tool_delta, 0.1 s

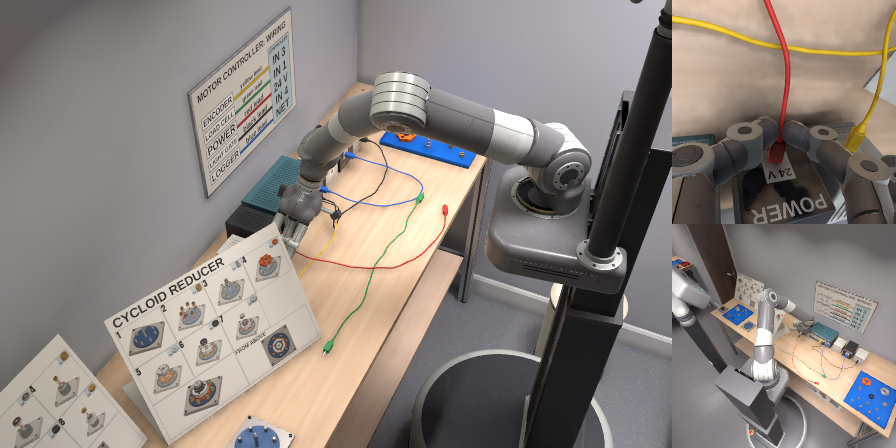R -138 1292 1331, -32 92 -21, -31 -31 -90, 2, tips 0 -17 175, 30 100 174, 0 8 175, -30 102 173. Camera 1346, -1 68 74, 100 1 0

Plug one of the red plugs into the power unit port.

R499501498500500499511t500496501i500519488m500510503r500521485
